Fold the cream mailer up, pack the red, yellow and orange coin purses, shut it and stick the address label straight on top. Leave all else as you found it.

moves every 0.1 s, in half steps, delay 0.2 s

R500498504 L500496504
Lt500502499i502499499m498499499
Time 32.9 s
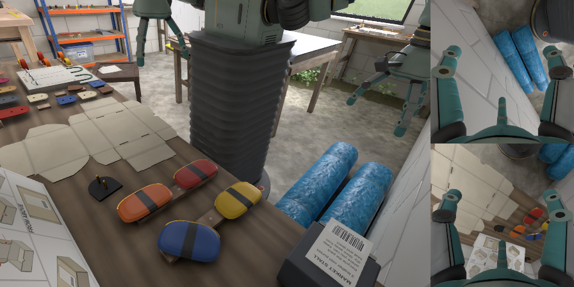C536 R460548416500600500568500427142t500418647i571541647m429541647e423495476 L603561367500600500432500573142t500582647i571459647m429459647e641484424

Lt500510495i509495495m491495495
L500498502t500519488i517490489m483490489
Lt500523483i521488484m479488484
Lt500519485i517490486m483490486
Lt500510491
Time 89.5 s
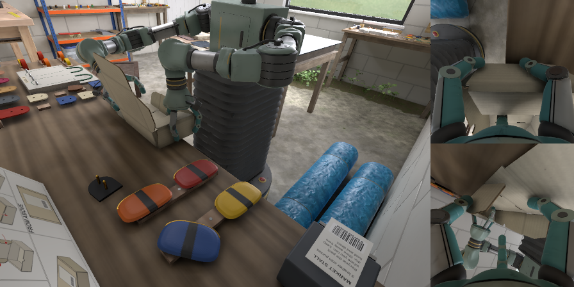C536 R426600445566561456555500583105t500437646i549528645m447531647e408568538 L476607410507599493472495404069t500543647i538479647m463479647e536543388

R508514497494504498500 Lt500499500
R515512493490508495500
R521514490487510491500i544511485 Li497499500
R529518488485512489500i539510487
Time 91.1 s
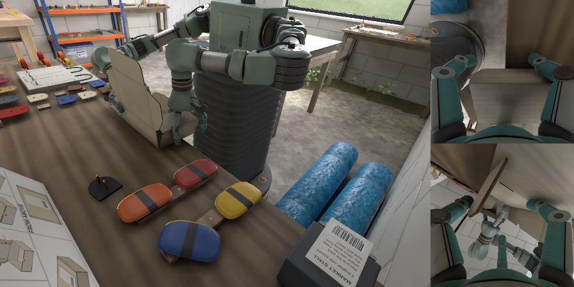C536 R434600439564546438569502572102t500438646i544530647m447531647e411579543 L480604407501600500471500404099t500559646i549470647m451472647e546543385

Ri541508491 L513400493520490521500t500499500i501500500m499500500
Ri543508490 L516424495520486525500i499501500
Rt500504500i544509489 L518460497520484528500t500495500i496503500m504502500
Rt500505500i545509488 L520488498521480532500t500496500m504502500
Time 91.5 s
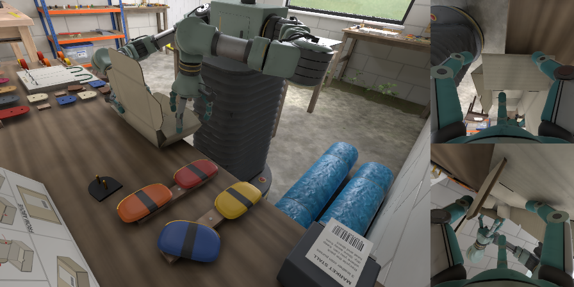C536 R434600438564544437569502572101t500438646i543530648m447531647e412580544 L482587405486598512478509403109t500562646i554469647m446469647e557539383

Ri547509487 L522504500523480534500t500494500i494504500m506503500
Ri548509487 L522510502523480534500t500501500i499501500m501500500
Ri549509486 L522510502523480534500t500499500i496502500m504502500
Ri550509485 L522510502521478534500t500498500i496502500m504502500
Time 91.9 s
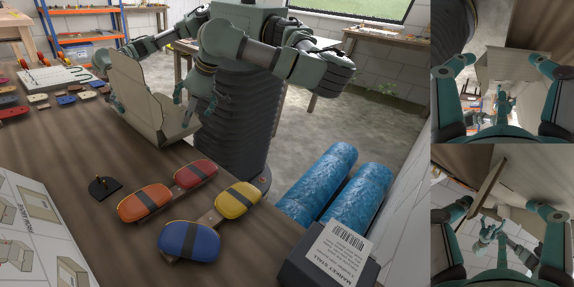C536 R434600438564544437569502572101t500438646i544530647m447531647e412580544 L485587406466592521486517402099t500558646i549472647m450471647e572548383

Ri551510484 L522510502521478536500t500490500
Rt500505501i552510483 L522512504521478536500t500496500i496502500m504502500
Ri553510482 L520512504521480536500t500492500i496502500m504503500
Ri553509482 L520512504521480534500t500494500i496502500m504503500
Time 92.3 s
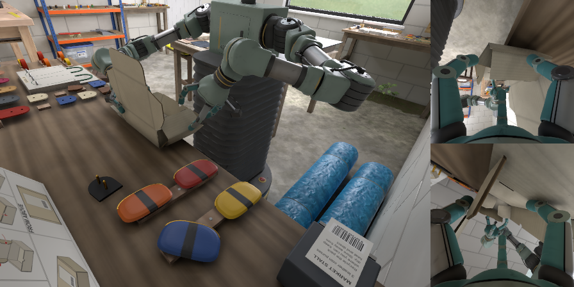C536 R434599438564544437569501572102t500438646i545529647m447531647e412580543 L488589406441577526495528404089t500552647i545474647m454473647e590556386

L520510504521480534500t500491500i496503500m504503500
L520510504523480536500t500496500i496503500m504502500
Ri553508482 L518510503519482533500t500496500i496503500m504502500
Rt500504501 L510506501512488521500i496502500m504502500
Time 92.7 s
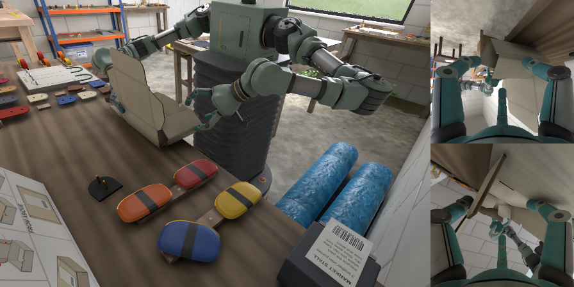C536 R434599438564544437570501572102t500438647i546529647m447531647e412580543 L492591407423558527499540409076t500544647i541477647m459476647e605559392

Lt500495499i493504499m507504499
Lt500489498i487507497m513508497
Rt500504500i553508481 Lt500501500i499500500m501501500
Lt500504501
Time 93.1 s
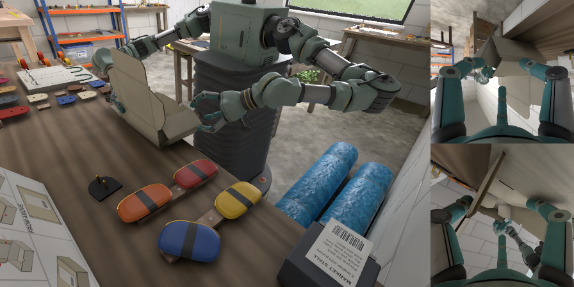C536 R435599438564544437570501572102t500438647i546528647m447531647e412580543 L492592407419552525500543410056t500536645i531482645m468482645e610559395

hold
Ri553507481 Lt500501500i502499500m498499500
R504534504 L501514508502500502500t500503500i503498500m497498500
R502534504 L504536520504498506500
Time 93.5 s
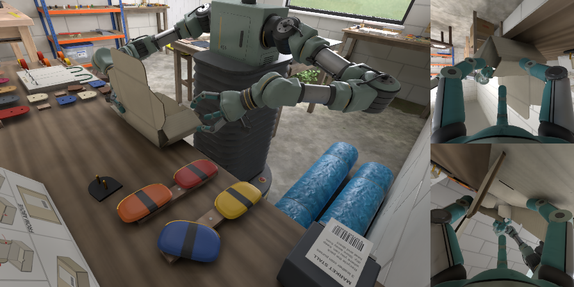C536 R435599438564544437570501572103t500438647i547528647m447531647e412580543 L493592407419552525500543410067t500542647i536479647m464480647e610559394

L498544528505498508500t500502500i502499500
R500534506t500503501 L485530533500498504500
L470510532494500494500
Ri553507482 L462494529483502483500
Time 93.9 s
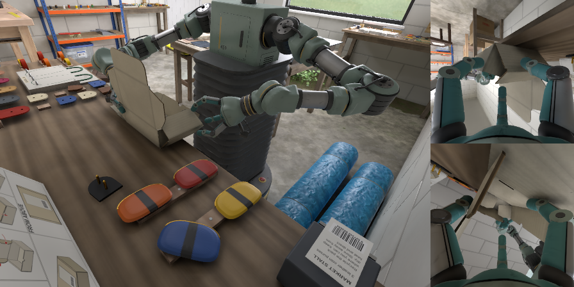C536 R435599438564544437570501572103t500437647i547528646m447531647e412580543 L492598411417549526499545411072t500544646i538478646m462478646e611562395

R498534506t500504500 L461486519476500478500
L461484509472500474500
R499534508 L460488501474500476500e413498471
L460490499474500476500e409490471
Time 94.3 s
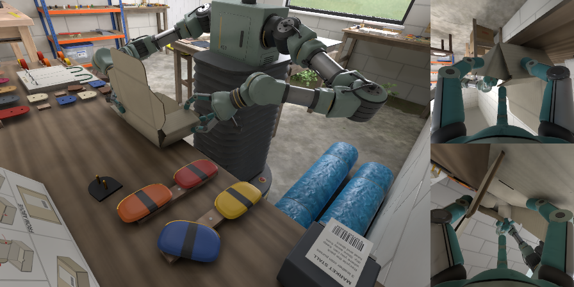C536 R435599438564544437570501572103t500437647i547528646m447531647e412580543 L485597414424563518504532405072t500545646i538478646m462478646e600566391

L466494499478500474500
R498534506 L474496498481502467500
Ri553507481 L482498499483504461500
Rt500505500 L488500499485506459500
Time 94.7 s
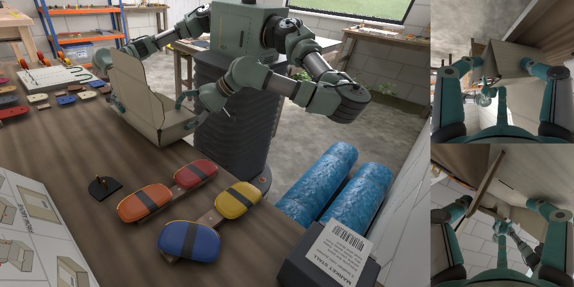C536 R435599438564543437570501572103t500437647i546528646m447531647e412580544 L481596414435575510508520402074t500545646i540477646m462478646e584563386

L490502501487506457500
L492502499487506457500i497501500
L494504498488506455500i497502500
L496506498490506455500
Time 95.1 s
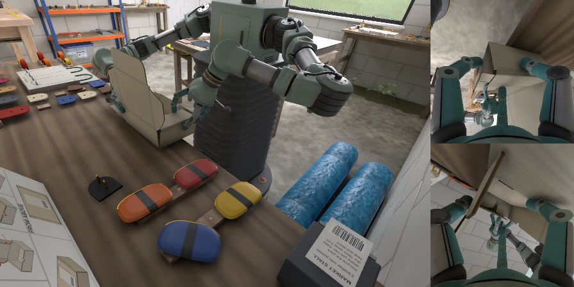C536 R435599438565543437570501572103t500437646i546527646m447531647e412580544 L479597413459591504508508401074t500544646i540476647m461477646e568556384

Ri554506482 L498510496494504454500i497503500
L500514494496506454500m503503500
L503520490497508456500i498503500m505505500
L505524488493516460500m506505500
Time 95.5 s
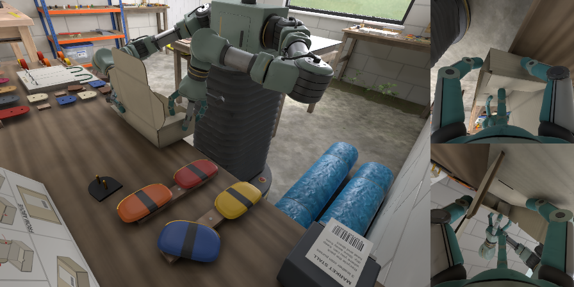C536 R435599438565543437569501572102t500437646i546527646m447531647e412580544 L480599412486599502505503400074t500544646i537478647m459476646e554548384

Rt500504501i554507481 L505526484492524471500i501500500m506504500
L502528478490532479500m506504500
L498526472493538489500m506503500
L492526469493542492500i501499500
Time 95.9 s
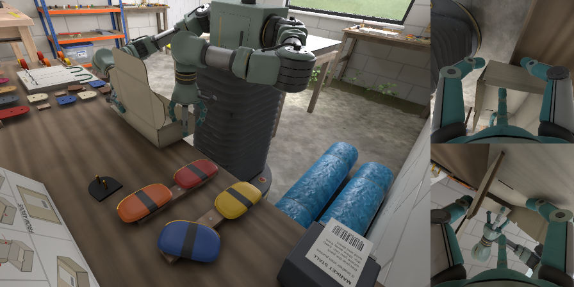C536 R435599438565543437569501572102t500437647i546527646m447531647e412580544 L481604409503600498490498401071t500544646i538479647m462478647e545543386

L490518475498534496500
Lm501502500
L498502496500506500500m500501500
Ri554506481
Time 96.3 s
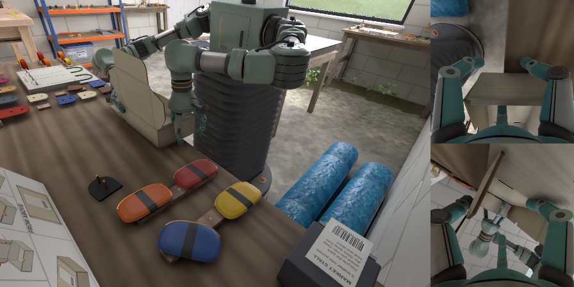C536 R435599438565543437570501572102t500437647i546527646m447531647e412580544 L480607405505600496472497404070t500544646i538478647m464479647e543543386

Lm499501500
Li499500500m501502500
L498498500t500495500i495503500m501501500
L496498500500500502500m501500500
L494496500502500502500t500495500
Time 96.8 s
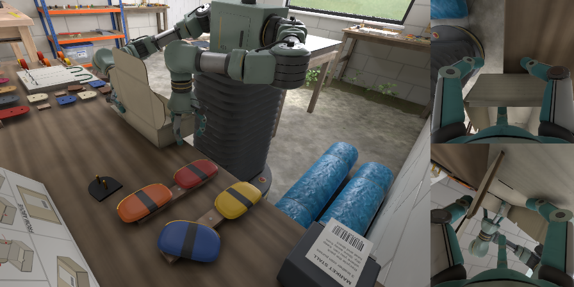C536 R435599438565543437570501572102t500437647i546527646m447531647e412580544 L480607405505600495472497404069t500543646i537478647m464479647e543543386

L492496501504500504500t500495500i495503500m500501500
L492496501t500495500i495503500m500501500
L494496500502500504500t500495500i495503500
L494496500502500502500t500495500i495503500
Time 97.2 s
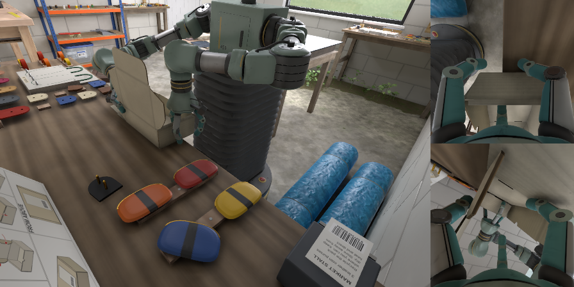C536 R435599438565543437570501572102t500437647i546527646m447531647e412580544 L479606405503600497472498404062t500538646i532482647m464478647e544543386

L494496500504500504500t500495500i495503500
L492496501t500495500i495503500m500501500
L492496503502500504500t500495500i495503500
L494498502502500502500t500495500i495503500
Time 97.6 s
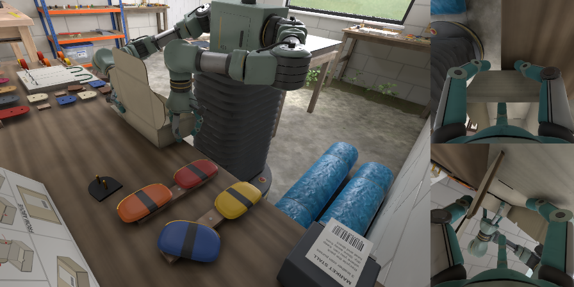C536 R435599438565543437570501572102t500437647i546527646m447531647e412580544 L478606405501600499472500404052t500531646i525485647m464478647e544543386

Lt500495500i495503500
Rt500503500 Lt500495500i495503500
Lt500495500i495503500
Lt500495500i495503500
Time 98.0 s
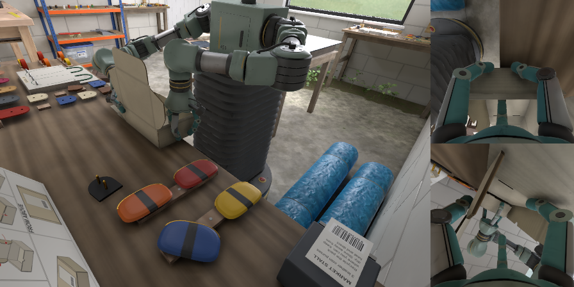C536 R435599438565543437570501572102t500437647i546527646m447531647e412580544 L477606405500600500472500404044t500524646i520489647m463478647e544544386

Lt500495500i495503500
Lt500495500i495503500
Lt500495500i495503500
Lt500495500i495503500
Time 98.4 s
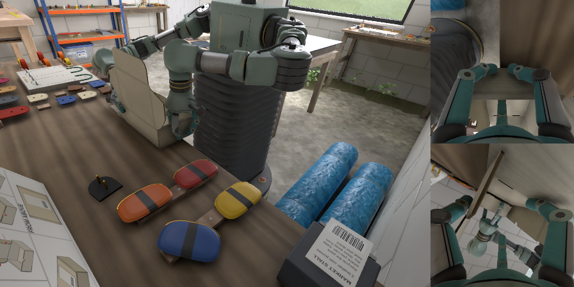C536 R435599438565543437569501572103t500437647i546527646m447531647e412580544 L477606405500600500472500404036t500519646i515491647m463478647e544544386

Lt500495500i495503500
Rt500504500 Lt500495500i495503499
Lt500495500i494503499
Lt500495500i499500499
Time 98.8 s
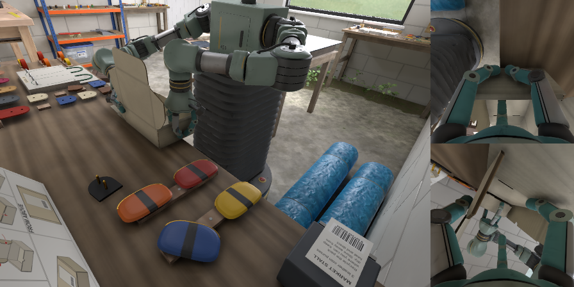C536 R435599438565543437569501572103t500437647i546527646m447531647e412580544 L477606405500600500472500404028t500512647i509495647m463478647e544544386

Lt500495500
Lt500494500
L498498502t500492495i488506493m511507497
Lt500483488i476513484m524515492
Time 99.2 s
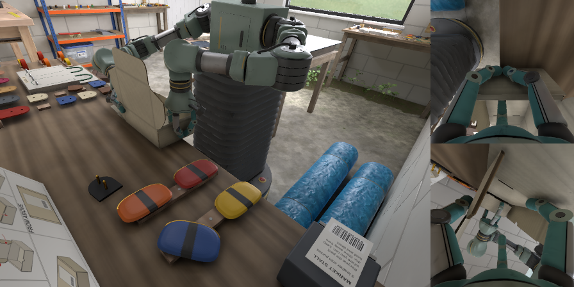C536 R435599438565543437569501572102t500437646i546527646m447531647e412580544 L477606405500600500472500404025t500509648i509495647m463478647e544544386

L500498504t500476481i468518473m534521484
Lt500477483m527516486
Rt500503501 Lt500477484i470518474m523513488
Lt500477485
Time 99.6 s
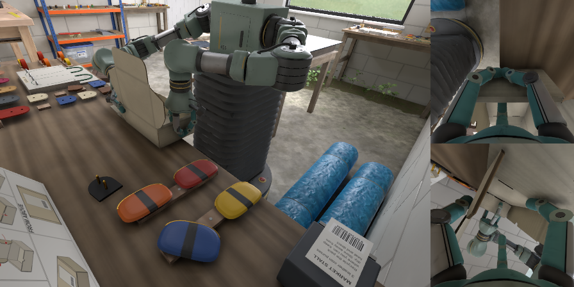C536 R435599438565543437569501572102t500437646i547527646m447531647e412580544 L477606405500600500472500404007t500505644i504496645m478488643e544544386

hold
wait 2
L500496500i471519474
L502494498500498500500
L506492498
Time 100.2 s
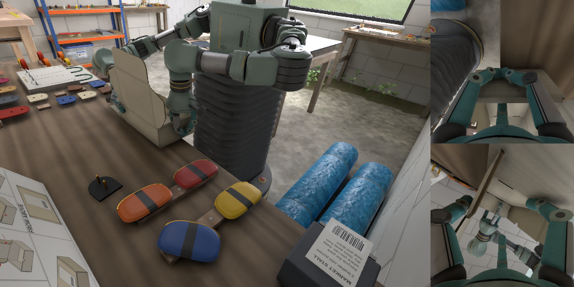C536 R435599438565543437570501572103t500437647i547527646m447531647e412580544 L477606405500600500472500404007t500504645i504496645m479488643e544544386

L508492495
hold
hold
hold
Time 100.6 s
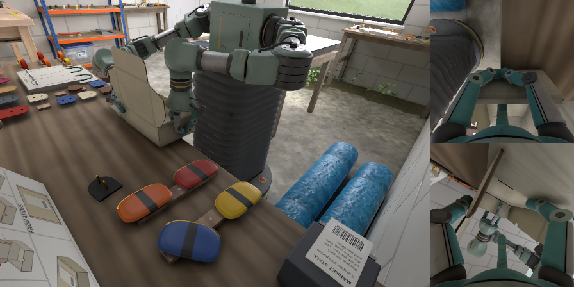C536 R435599439565543437570501572102t500437647i546527646m447531647e412580544 L478605405501600500472500404007t500504645i502495645m478488644e545543386

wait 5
Lt500483488i477517480m515509492
Lt500489492i484513487m508505496
Lt500496496i491508494m500500499
Rt500504500 Lt500502500i500503500m492495502
L502498496500498500500t500502500
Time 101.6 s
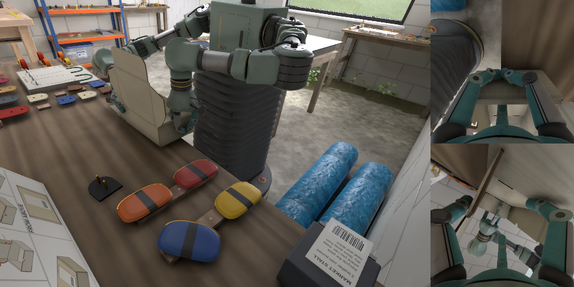C536 R435599439565543437569501572102t500437647i547527646m447531647e412580544 L478605405500600500472500404009t500504645i502494645m477487644e545543385

hold
Rt500503500 Li498501499
hold
Li498501499
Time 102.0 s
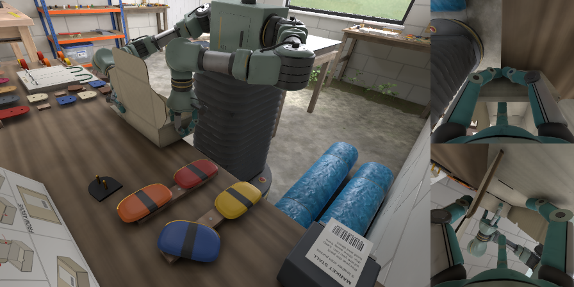C536 R435599438565543437569501572102t500437647i547527646m447531647e412580544 L479605404500600500473500404018t500508646i504496646m468481647e546543385

Lt500498499m502502499
hold
hold
hold
hold
Ri554507482 Li498502498
Rt500504500
hold
Lt500498499i498502499
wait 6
Li498503499
Ri553508482
Rt500504501 Lt500497500
Lt500497499
hold
hold
